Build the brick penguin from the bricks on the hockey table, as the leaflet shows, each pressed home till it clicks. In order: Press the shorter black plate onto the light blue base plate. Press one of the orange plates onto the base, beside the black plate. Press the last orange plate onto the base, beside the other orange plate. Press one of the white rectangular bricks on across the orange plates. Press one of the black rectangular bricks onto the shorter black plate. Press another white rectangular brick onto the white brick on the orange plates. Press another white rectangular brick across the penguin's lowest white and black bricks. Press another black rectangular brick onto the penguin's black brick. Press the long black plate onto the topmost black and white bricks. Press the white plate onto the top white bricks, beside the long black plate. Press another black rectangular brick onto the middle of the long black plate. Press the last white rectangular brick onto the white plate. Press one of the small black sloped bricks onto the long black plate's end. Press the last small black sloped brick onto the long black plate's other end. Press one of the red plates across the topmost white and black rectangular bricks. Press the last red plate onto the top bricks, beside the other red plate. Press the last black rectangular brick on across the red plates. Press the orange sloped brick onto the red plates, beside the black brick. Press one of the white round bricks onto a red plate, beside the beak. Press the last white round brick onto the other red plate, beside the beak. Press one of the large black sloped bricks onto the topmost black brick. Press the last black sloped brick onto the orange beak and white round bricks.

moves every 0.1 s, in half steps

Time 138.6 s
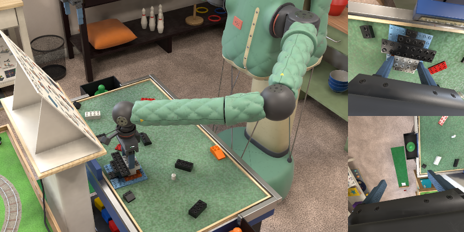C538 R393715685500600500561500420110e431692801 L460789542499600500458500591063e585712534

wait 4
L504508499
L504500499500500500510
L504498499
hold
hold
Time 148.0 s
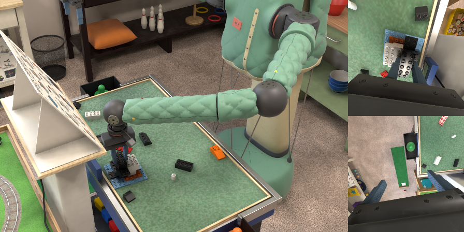C538 R393715685500600500561500420110e431693801 L453784539500600500409500458031e579710536

L502512500
L502520500500500500500
L502526500
hold
hold
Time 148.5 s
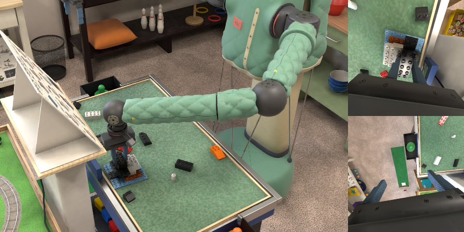C538 R393715685500600500561500420110e431693800 L453785539500600500410500457031e579710537

hold
hold
hold
L504512499
L504500499
L502496502
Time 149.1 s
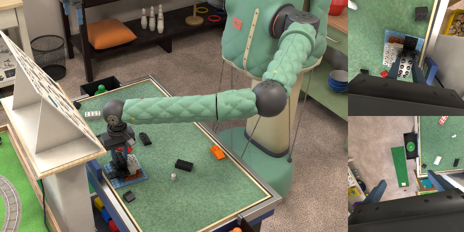C538 R392716684500600500561500420110e431693800 L453785539500600500410500457031e579710536

L502494502
hold
hold
hold
hold
hold
